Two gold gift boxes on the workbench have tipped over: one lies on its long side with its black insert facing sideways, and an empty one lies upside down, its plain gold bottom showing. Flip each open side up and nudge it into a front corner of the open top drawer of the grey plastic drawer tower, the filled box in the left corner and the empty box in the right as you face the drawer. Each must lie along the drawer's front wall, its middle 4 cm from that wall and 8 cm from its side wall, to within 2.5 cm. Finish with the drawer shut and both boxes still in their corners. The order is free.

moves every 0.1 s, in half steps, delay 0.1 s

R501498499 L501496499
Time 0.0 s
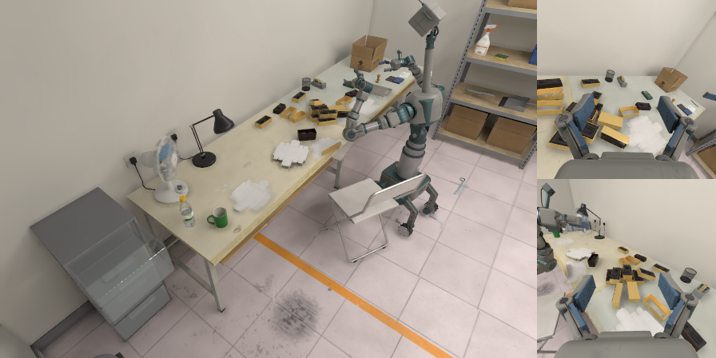C542 R703752847401511488486489599096e810799879 L636747796474511596591469528096e628811713

R503492497 L503492497
R506482497e494496497 L506482497e502486493
R506468497501500501500e493486493 L506468497501500501500e506472486
R504456496e493474490 L506456495e508460485
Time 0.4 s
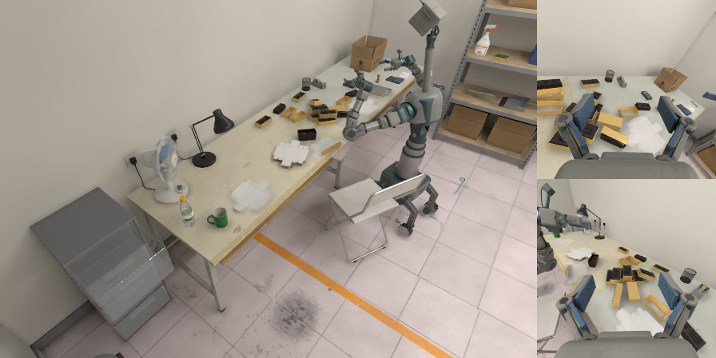C542 R704749847401511488486489599096e810798879 L636745796474511596591469528096e628809712

R504450496e493466490 L504450496e506454489
R503444497e492458491 L503442497e504444493
R503446500e495458491 L503446500e504448493
R503452500e497462491 L503452500e507456493
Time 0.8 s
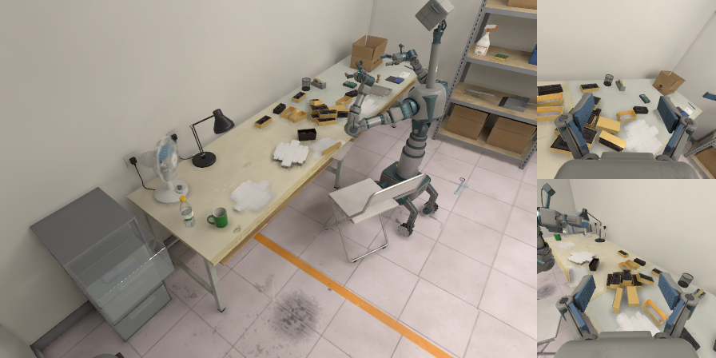C542 R704738846401511488486489598096e808790877 L636733795474510596591469528096e629798709

R501454499e497462491 L503454500e506458495
R501452499e497460491 L501452499e506456495
R503454500e500462492 L501454499e506458495
R503454500e500462492 L503456500e507458496
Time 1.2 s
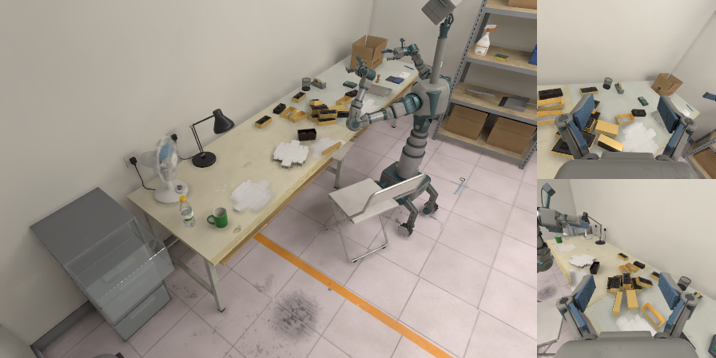C542 R704729846401511488486489598096e808781875 L636724795474510596591469528096e631788708

R503456500e502462493 L503456500e507460496
R503456500e499460493 L503454500e506458497
R503456500e499462493 L503454500e504458496
R501456501e499462493 L503456500e504458496
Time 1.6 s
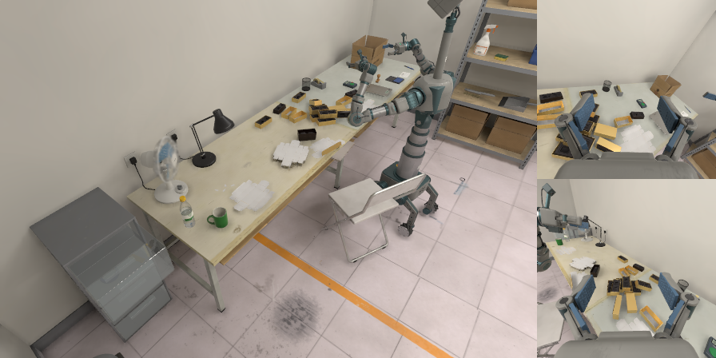C542 R704719847401511488486489598096e808772874 L636715796474510596591469528096e632778706

R501458501e500462494 L501458499e504460496
R501458499e497464494 L501458499e503462497
R501460499e497466494 L501460501e503462497
R503464500e500470494 L501466501e504464496
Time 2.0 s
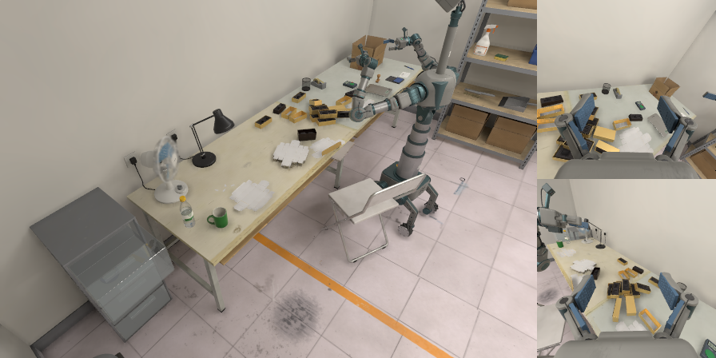C542 R704711847401511488486489598096e808764872 L636706796474510596591469528096e633769705

R503474500e502476493 L503472500e506472492
R503484500e500488494 L503484500500500500500e506482495
R503494500
R503498500499500499500
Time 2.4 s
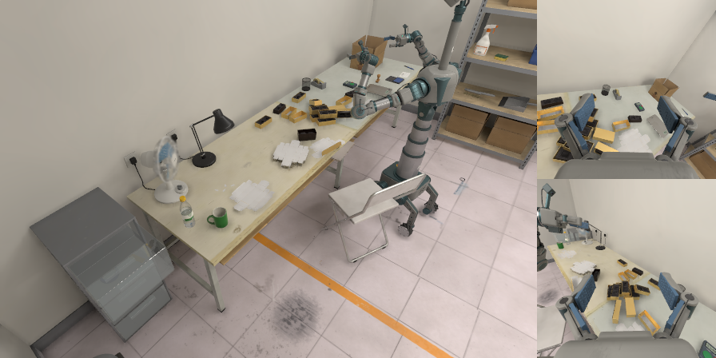C542 R704707847401511488487489598096e809759871 L636702796474510596591469528096e634763703

hold
hold
hold
B502500505
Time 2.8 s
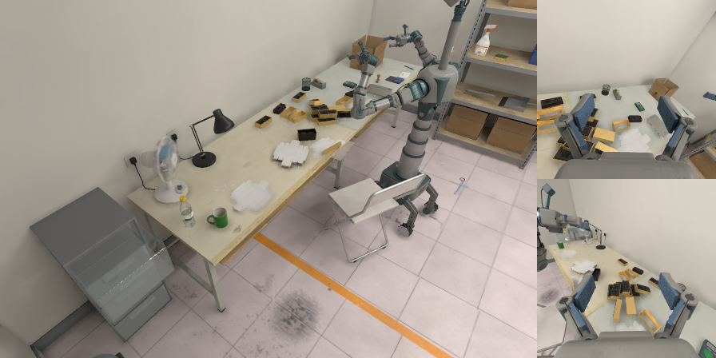C542 R703707847401511488486490599096e809759871 L636703796474510596591469528096e634763703

B508500519
R500498500 B515499535
B518499542
B516500536
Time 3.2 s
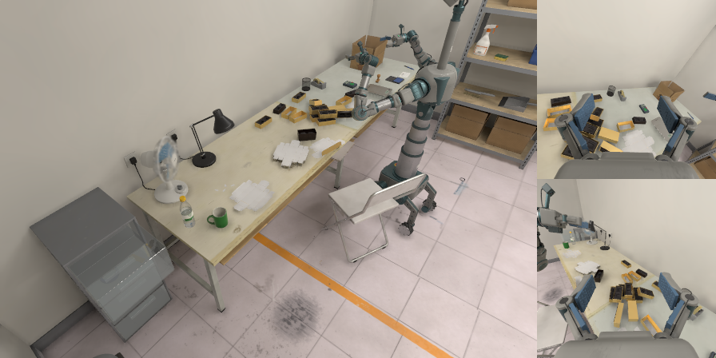C542 R694707846403511481480489597096e800759876 L631702790467510594589469534096e634763699

B509500520
L507494493500500500500
L512492492
hold
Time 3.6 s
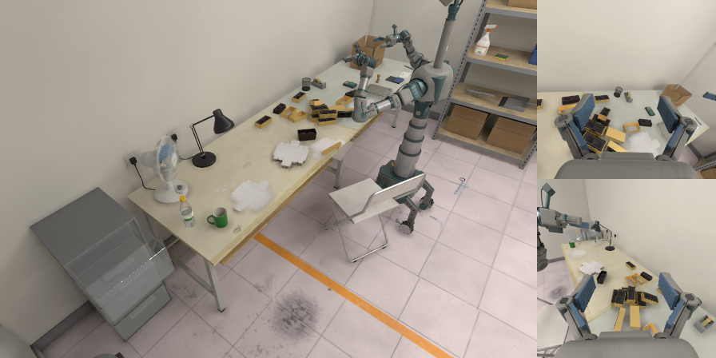C542 R686707845404511476474490596096e788759882 L626703786463511592587469539096e635763693

hold
hold
hold
hold
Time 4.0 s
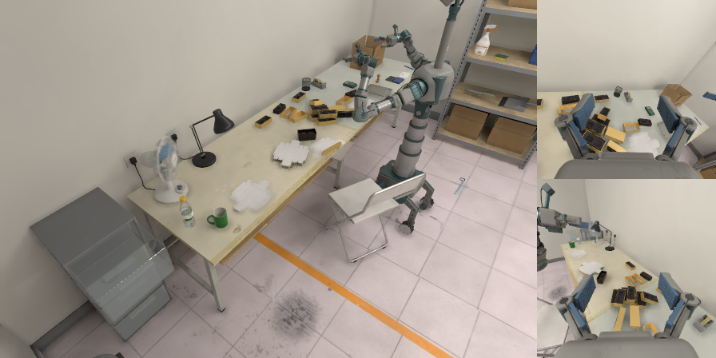C542 R687707845404511476475490596096e789759881 L626703786463511592587469539096e635763693

hold
Le502484476
Le506460445
L504498499e511446430
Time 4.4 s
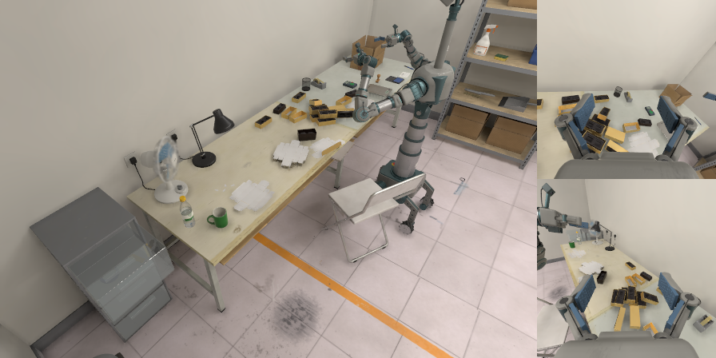C542 R687707845404511476475490596096e789759881 L626702786462511592587469539096e635761691

Le515442434
Le516444444
Le516448455
L504498502e514456462
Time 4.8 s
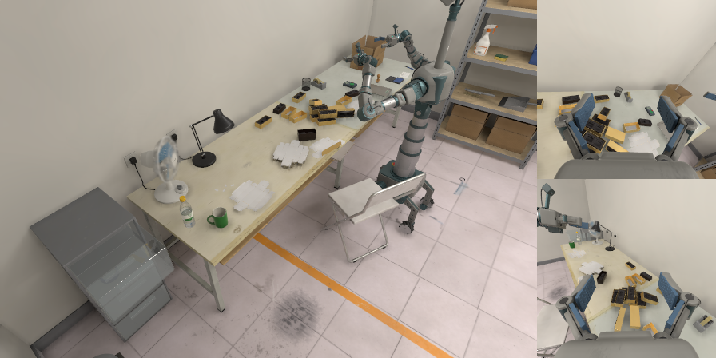C542 R687707845404511476475489596096e789759881 L626702786462511592587469539096e638749677

L503496500500502500500e514458471
Le509474483
hold
R503498500
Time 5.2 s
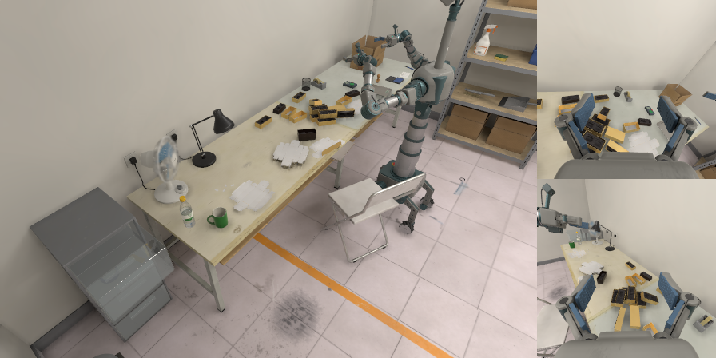C542 R687707845404511476475489596096e789759881 L626702786463511592587469539096e641741670

hold
hold
R499510501500500497500
R493524504502500493500
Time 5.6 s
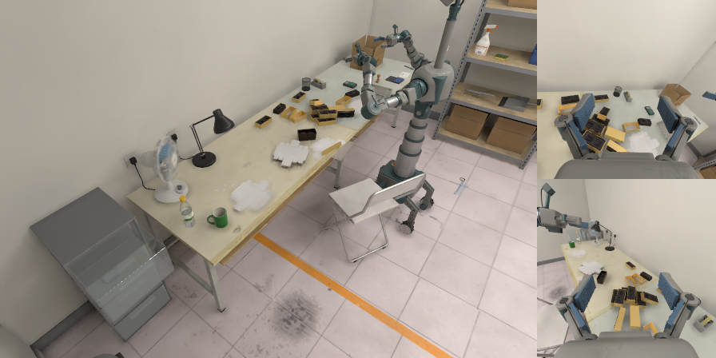C542 R687707845404511476475489596096e789759881 L626702786463511592587469539096e641741670

R484548507502502487500
R476566509502502482500
R467584512504502477500
R464590512504502477496
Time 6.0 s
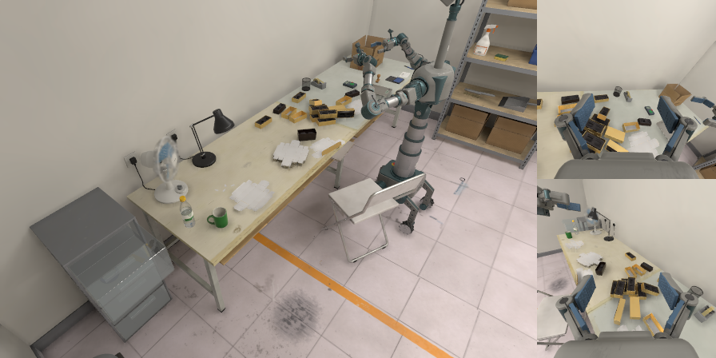C542 R682719846405522477474491596096e788761881 L626702786463511592587469539096e641741670

R464592512504502475500
R464594512504502475496
R466592513504504475500
R466594513504504475500
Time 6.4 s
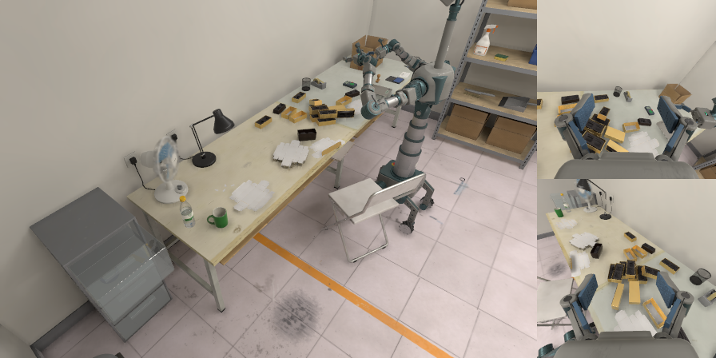C542 R673741849411540479474493596091e785764879 L626702786463511592587469539096e641741670

R466590513505502476500
R466592513504502475500
R466590513504502475500
R464592512504504475496
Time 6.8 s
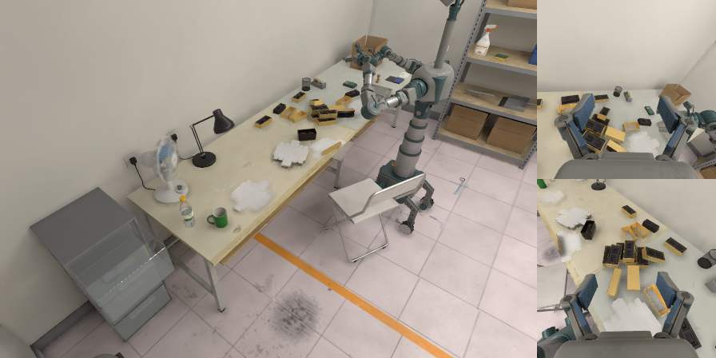C542 R665761851420557481474495596091e779768877 L626702786463511592587469539096e641741670

R466590513505504476500
R466594513505502476495
R464592514505502476500
R464592512504504475500
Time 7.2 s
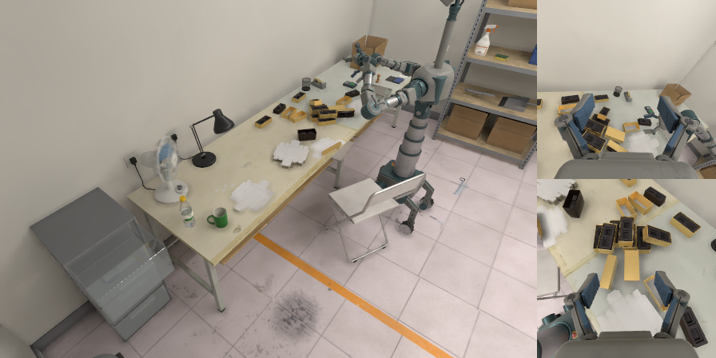C542 R657782854431571484475497597086e771770874 L626702786463511592587469539096e641741670

R464592512504504475500
R466592513505502476500
R469592510505502476500
R474592508505504476500
